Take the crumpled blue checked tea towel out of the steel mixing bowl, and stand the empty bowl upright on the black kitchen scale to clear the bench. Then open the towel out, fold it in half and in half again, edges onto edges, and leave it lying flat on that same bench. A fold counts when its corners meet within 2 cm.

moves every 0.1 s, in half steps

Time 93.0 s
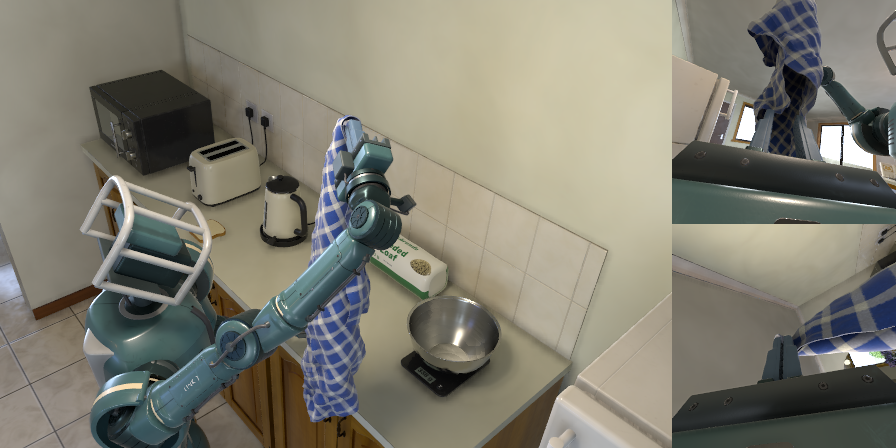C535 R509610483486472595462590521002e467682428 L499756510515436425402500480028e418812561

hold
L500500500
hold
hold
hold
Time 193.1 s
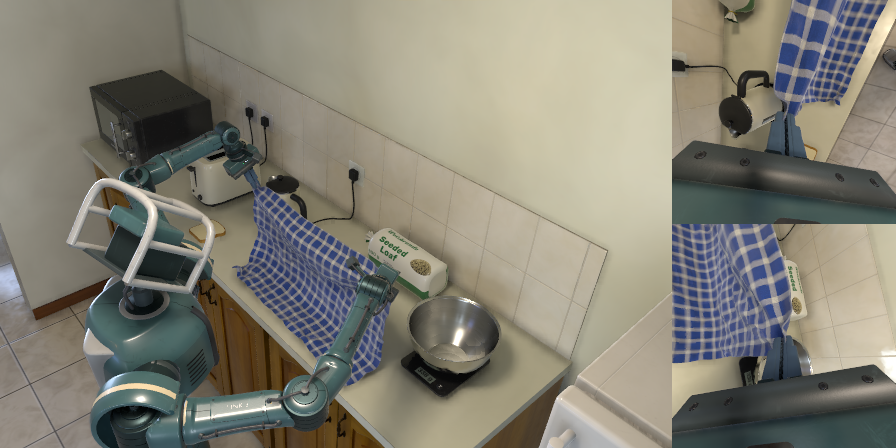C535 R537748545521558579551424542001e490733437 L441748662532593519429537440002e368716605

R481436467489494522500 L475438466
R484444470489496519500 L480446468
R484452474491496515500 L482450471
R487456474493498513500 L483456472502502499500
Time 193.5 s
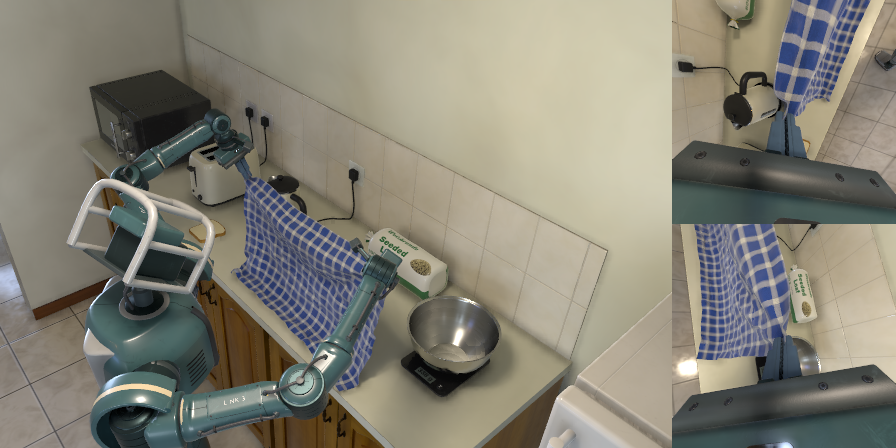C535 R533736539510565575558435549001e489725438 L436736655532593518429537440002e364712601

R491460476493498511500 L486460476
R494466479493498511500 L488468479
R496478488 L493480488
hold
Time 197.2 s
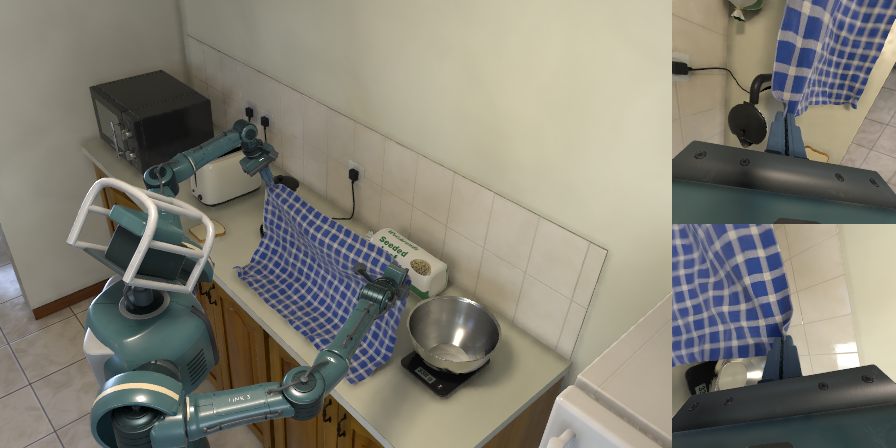C535 R551754558543536583529408525001e488740448 L453754673531594517428535440002e383719613

R508512507505504491500e499506506 L508514507
Re500496500
hold
hold
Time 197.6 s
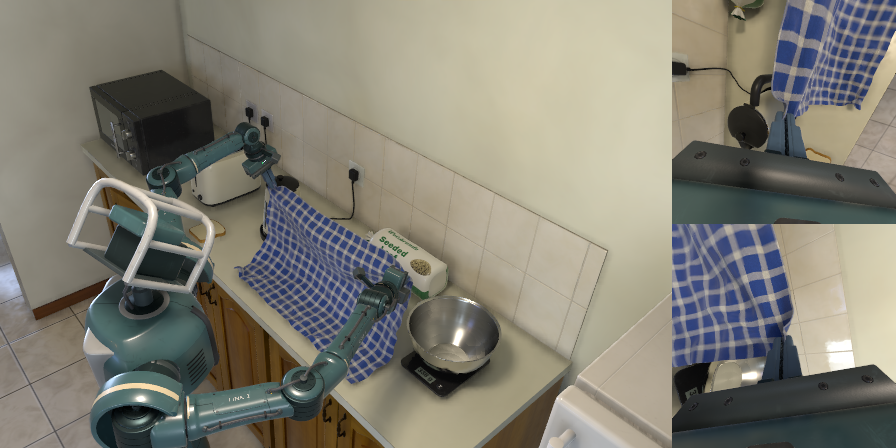C535 R552756559546532583526406522001e488741449 L454756674531594517428535440002e384720614

L500498500498500501500
hold
R502500499
R503500498
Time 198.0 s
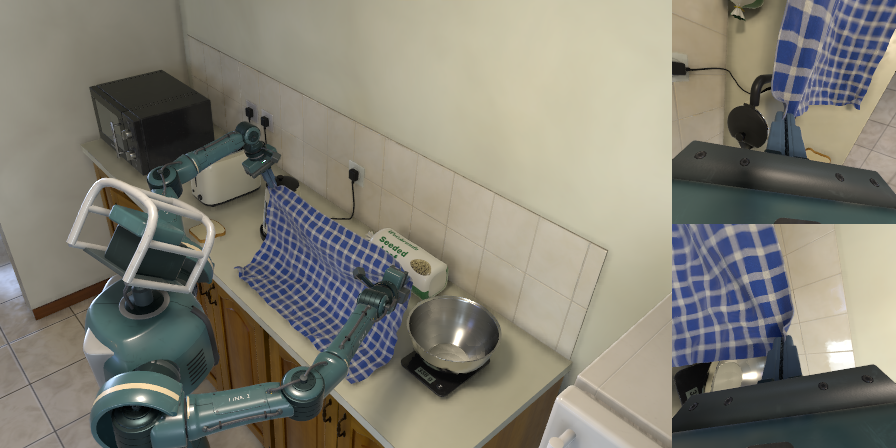C535 R552756559546532583526406522001e488741449 L454756674531594517428534439002e385720614

hold
hold
hold
L500500500
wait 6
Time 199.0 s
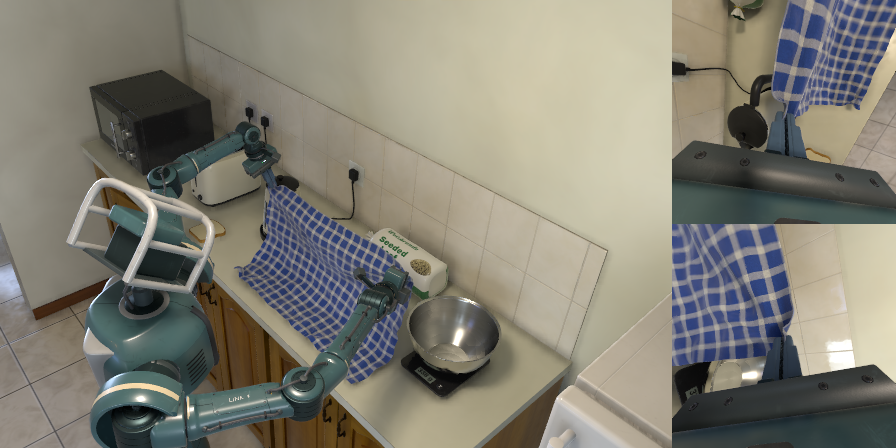C535 R552756558546532583526406522001e488741449 L454756674531594517428534439002e385720614

R502520503503504495500 L502520503
R505542506505508491500 L505542506502500499500
R505562509506510488500 L508558507
R503568508504510489500 L505566506503500498500
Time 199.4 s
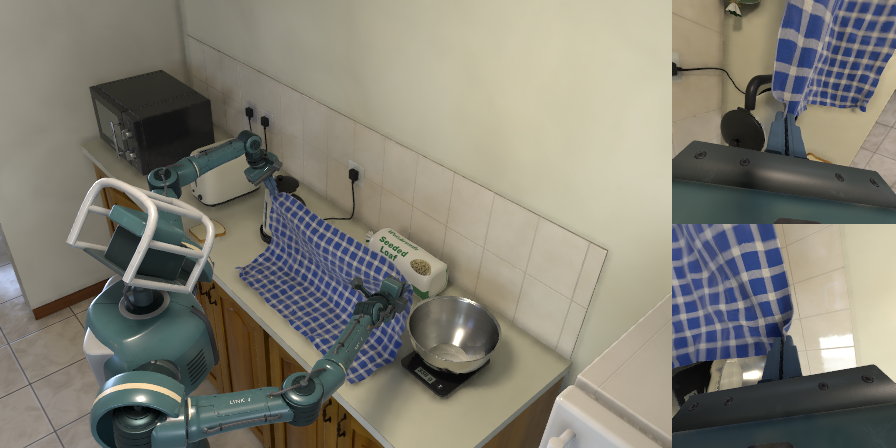C535 R553765560552527581521404518001e487746450 L455765675531593517428535440002e384722614

R498572504 L500572503503500495500
R495572497497500502500 L493572495503500495500
R487572490493494511500 L486572488503500495500
R482568481491490517500 L478568482506500495500
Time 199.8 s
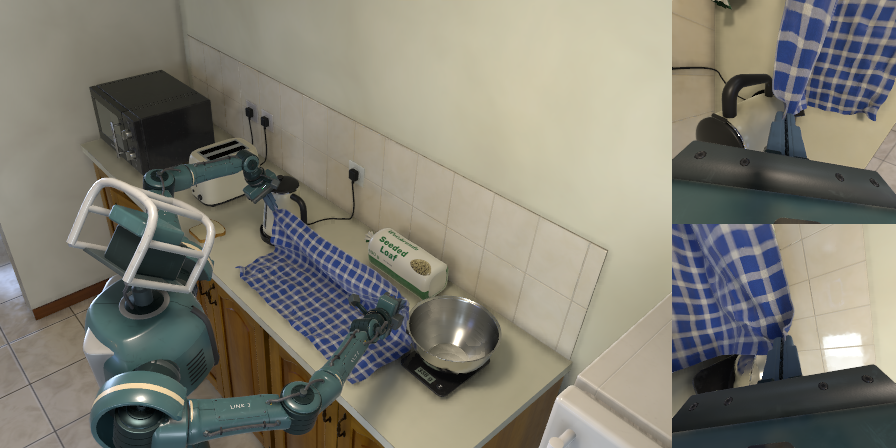C535 R551780559550531581525405521001e486754450 L454780674535591520430540441002e380722613

R476564473489488522500e512480480 L473564478505500493500
R474560470487488523500 L469558474505500493500
R466558471489488522500 L466556471505500493500
R464554470492490519500 L464552470505500493500
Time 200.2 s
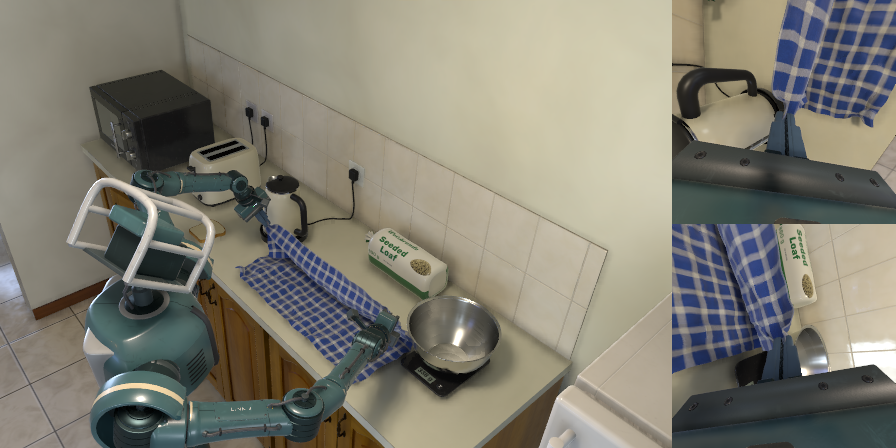C535 R545793553537544582537412530001e487753445 L448792669540589524432546443002e372721609

R460552468492490519500 L462552469505500493500
R460550468492490519500 L462550469505500493500
R462550469494490518500 L462548469505502493500
R462548469494492518500 L461546470505500493500
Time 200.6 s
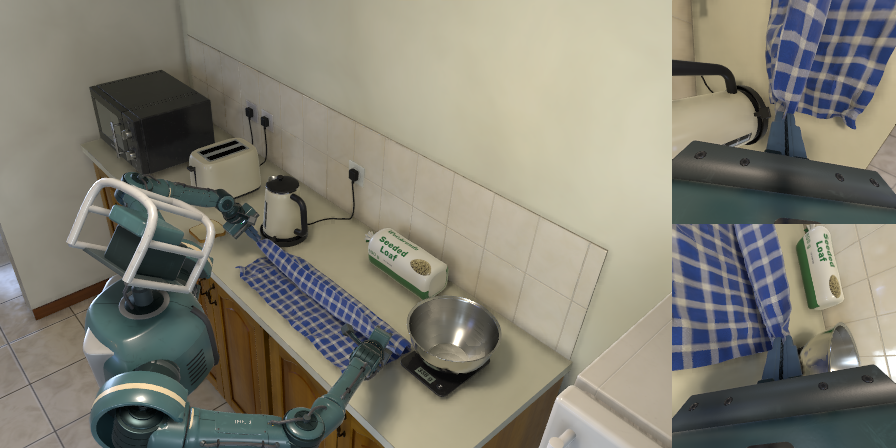C535 R537803546526552582545419537001e487759438 L440803662544586527434551445002e365720605

R466542473494492515500 L466542473506500495500
R473532478494494512500 L473534478505500496500
R484522487e500504490 L484520487
Re502496496
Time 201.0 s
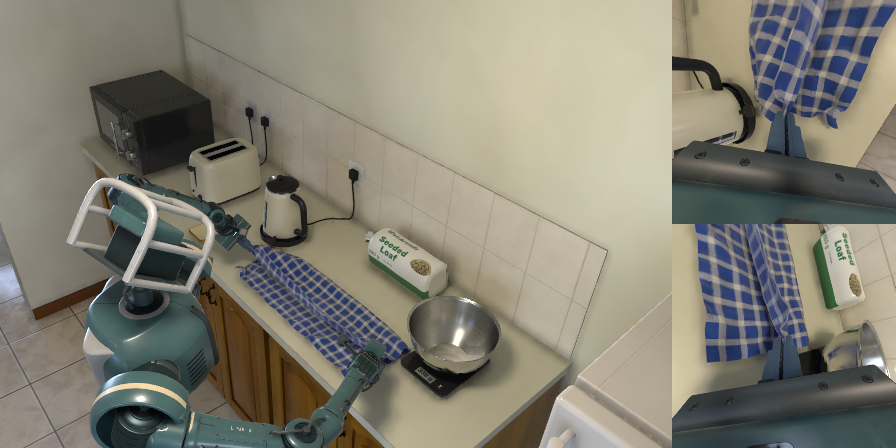C535 R533809543519555581549423541001e487763434 L435809658546584530436554446002e362720603

Le503496500
hold
hold
hold
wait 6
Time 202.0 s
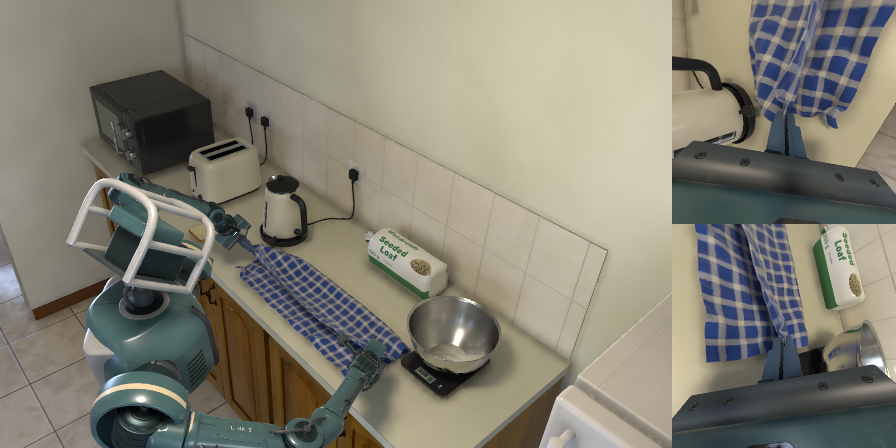C535 R533809543519555581549423541001e487762434 L435809658546584529436554446002e362720603

hold
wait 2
R496504495497496500500 L498506497502508499500
R491510492496494498500 L497514492502516496500
R486516488496492495500 L493522488502524496500
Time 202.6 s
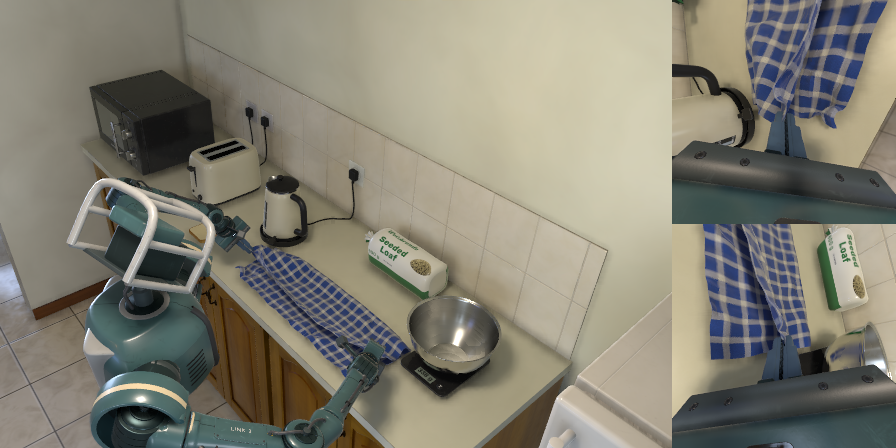C535 R531810542518557580547423544001e487763433 L435811657549583527433556451002e360723602

R482520486495490494500 L492528483502532496500
R479522483494488492500 L492530481502536496500
R478522485494488492500 L494532479501538494500
R479524483494490492500 L492530481502536496500
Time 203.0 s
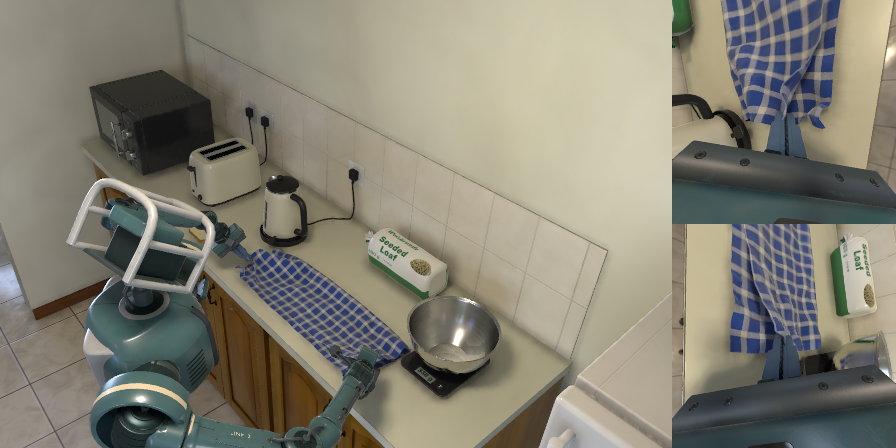C535 R527815538515559580539423550001e486764430 L433817653557581514425559470002e354737599

R479524483492488493500 L489530480502534496500
R479524486494488492500 L485528484500530497500
R479524486494490492500 L483528485500528497500
R482524486494490492500e500498490 L480522491500522497500
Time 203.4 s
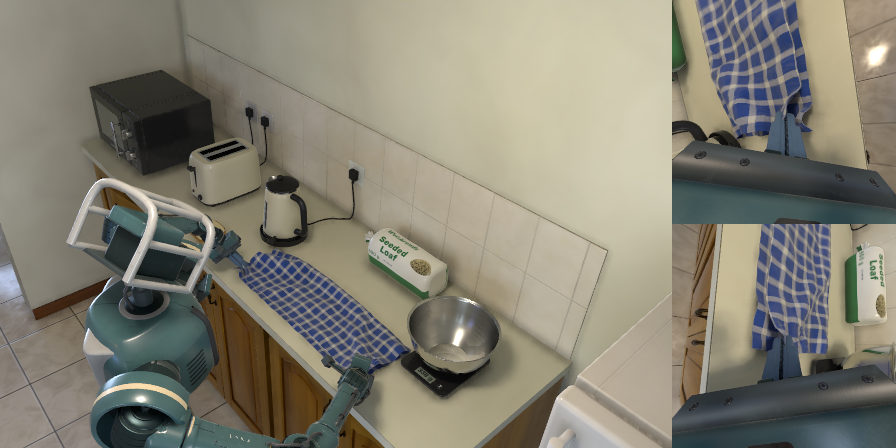C535 R523820535512562578530423556001e486766427 L430823650561579502422560486002e352748596

R483522488495492494500 L479518493502516499500
R485518491496494495500 L479514496502510499500
R487518493 L480510498502508499500
R493510495499498498500 L487504500
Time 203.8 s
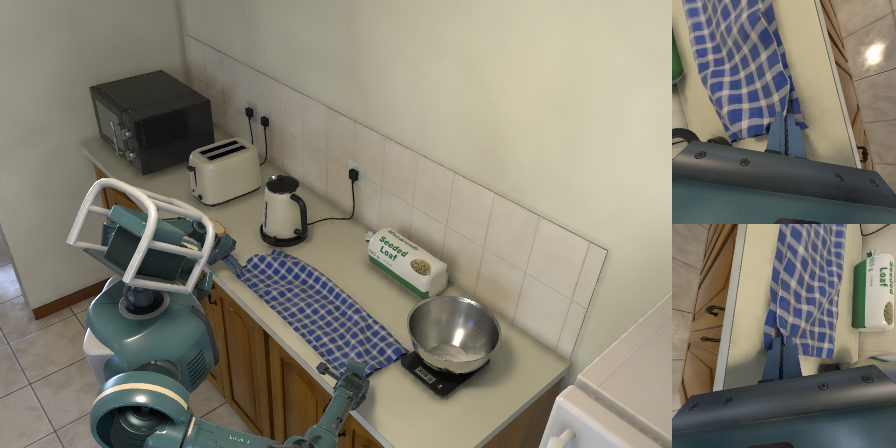C535 R520824534511563577526423559001e486766426 L426825649562579498422562492002e352752595

hold
hold
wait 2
L492500503
L488498504
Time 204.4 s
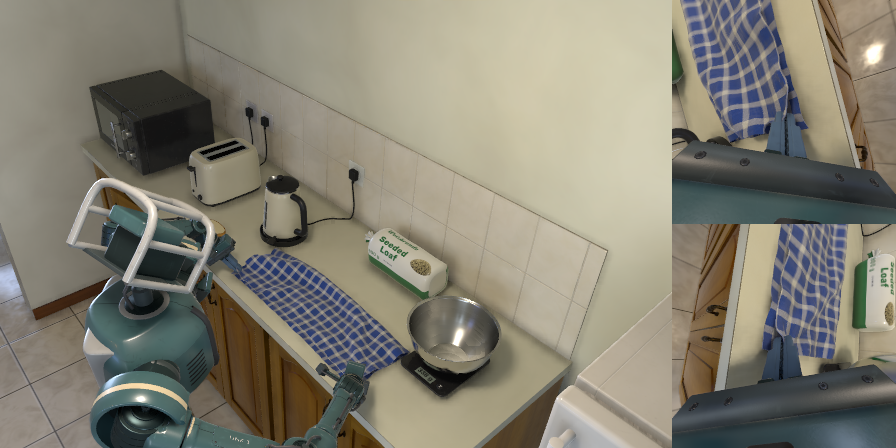C535 R520824533511563577526423559001e486766426 L425825650562579498421561492002e351752594

L490498503
hold
hold
hold
L500500500500500500524
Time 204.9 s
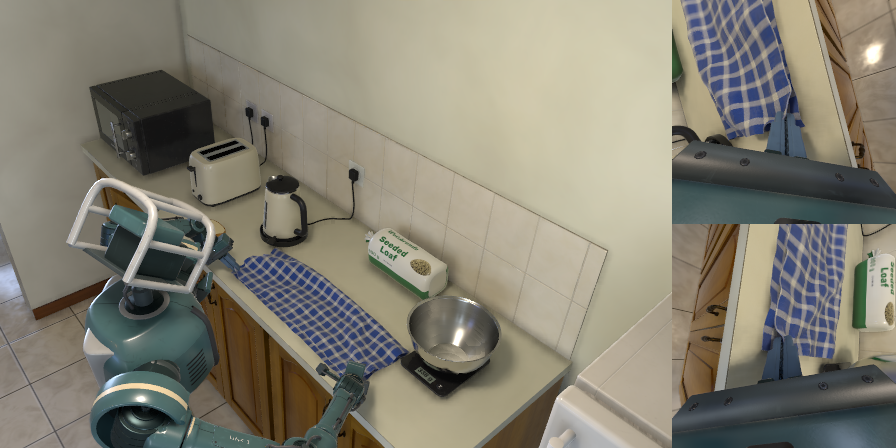C535 R520824533511563577526423559001e486766426 L424825650562579498421561492002e351752594

hold
hold
hold
hold
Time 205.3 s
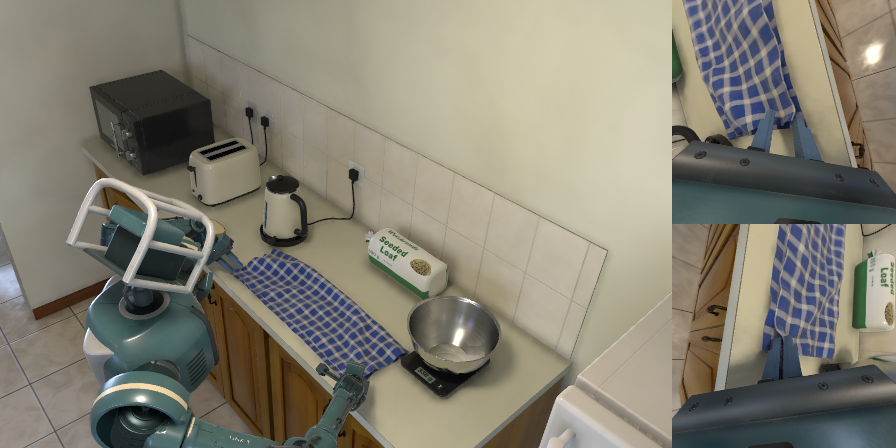C535 R520824533511563577526423559001e486766426 L424825650562579498421561492026e351752594

L501496502
L503490500
L493476501
L478464502e487472493
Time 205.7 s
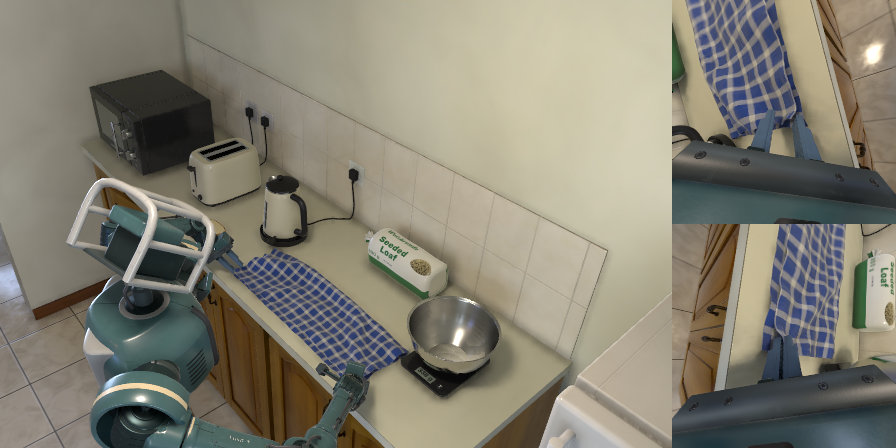C535 R520824534511563577526423559001e486766426 L424823650562579498421561493026e350751594

L475456504500492503500e483464488
L485458507498484507500e488456494
L503464510496476511500e498450504
L516474513496470514500e510444515
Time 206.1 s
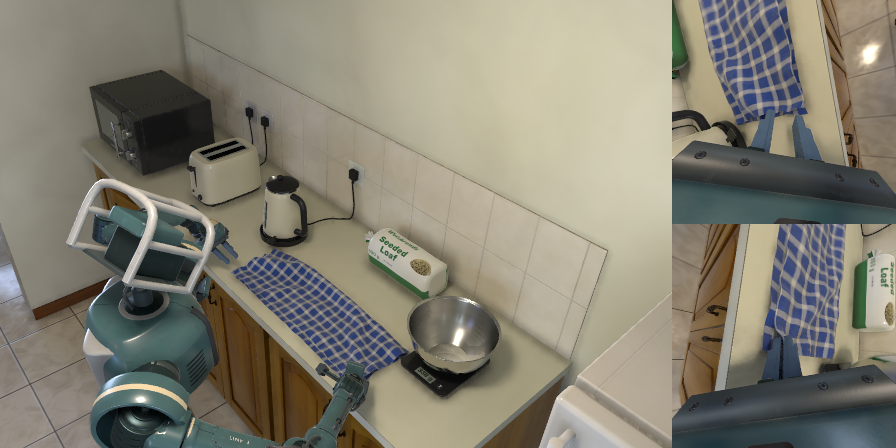C535 R520824533511563577526423559001e486767426 L420814652558581503420558483026e348742593

L524478514497468515500e519438521
L524480514497466515500e527434524
L524480511496466514500e533434525
L524480511496466514500e542434528
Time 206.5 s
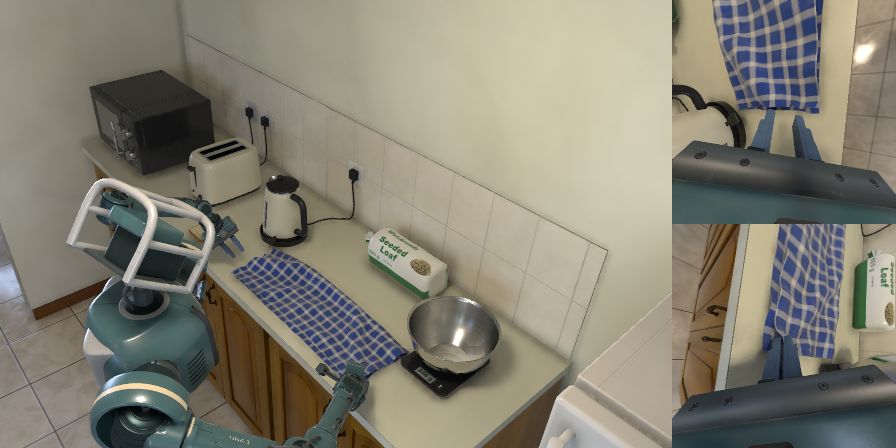C535 R520824534511563577526423559001e486766426 L425810654547587513421548463026e354729598

L523480513497466515500
L523480513497468515500
L519482511497472510500
L513488507498478507500
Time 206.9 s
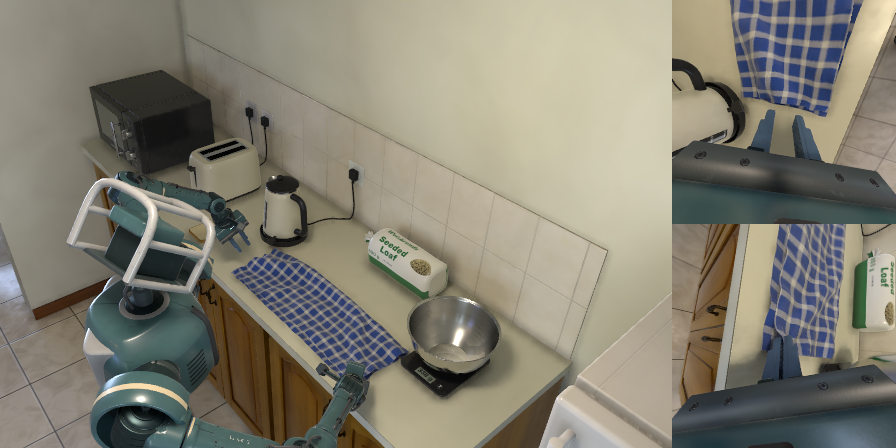C535 R520824533511563577526423559001e486766426 L430806657534592520427540445026e363717602

L508494504499488506500
L503498500500496503500
L500500500
hold
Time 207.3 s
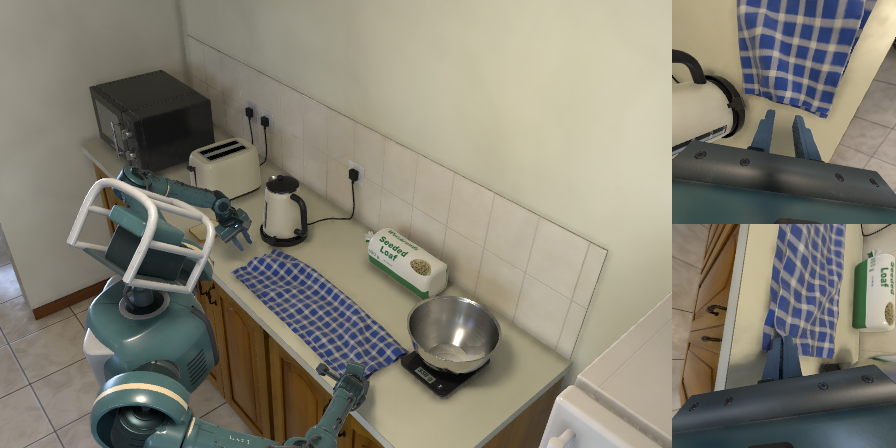C535 R520824533511563577526423559001e486766426 L431805657531593522429538441026e365715603

L500500500500500500514
L506508501497500505500
L514516504492500512500
L522528508486500521500
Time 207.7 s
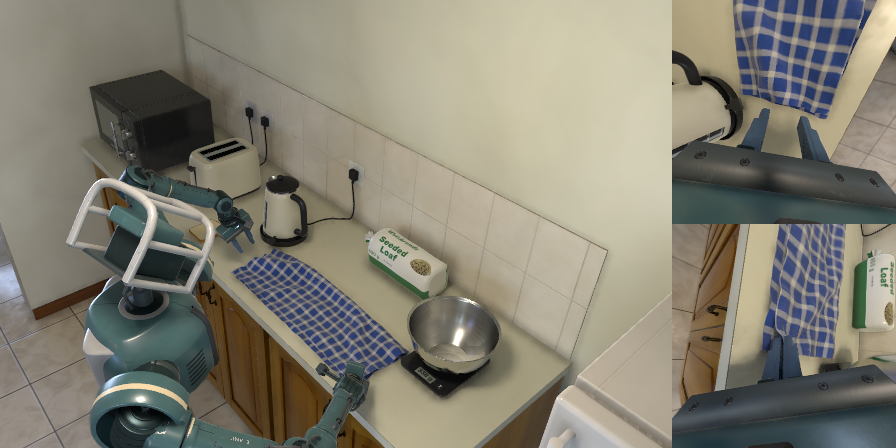C535 R520824533511563577526423559001e486766426 L432806657527594519428533440040e368716606

L529538510481498528500
L532542511481498528500
L529540510484500525500
L517538509489500519500
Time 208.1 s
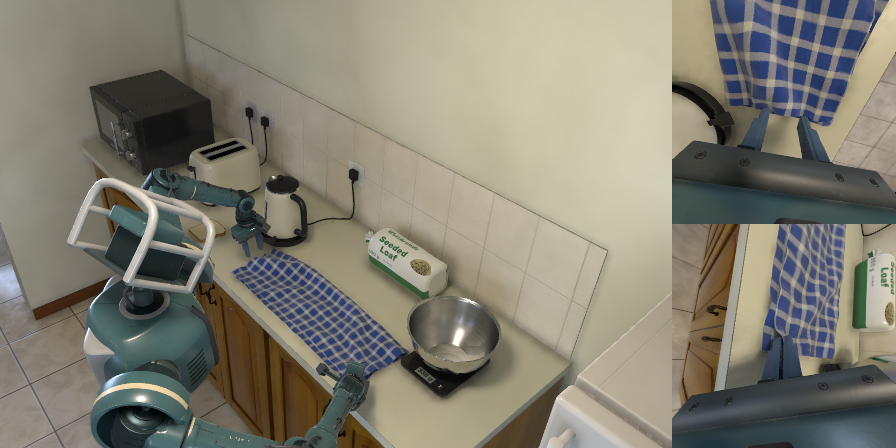C535 R520824534511563577526423559001e486766426 L438815660509599506424511436040e383723614

L507538509493500511500
L500538510
L497536510
L499534508
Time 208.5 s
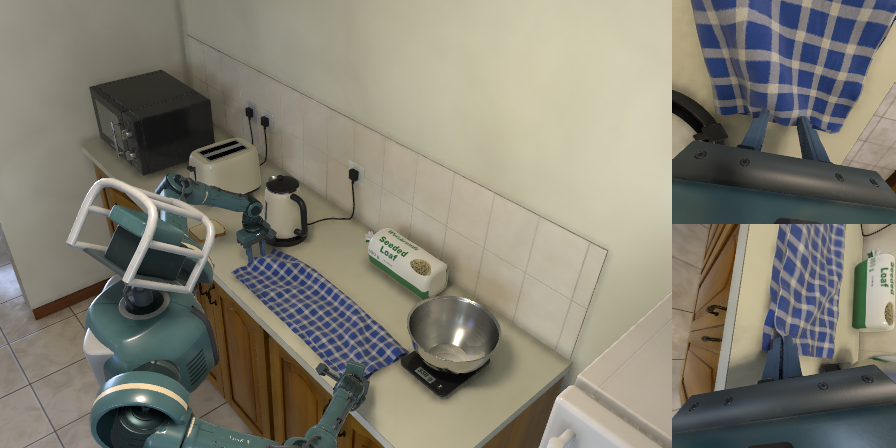C535 R520824533511563577526423559001e486766426 L439822661504600503423505436040e390728617

L498530507
L498520504
L498508504
hold
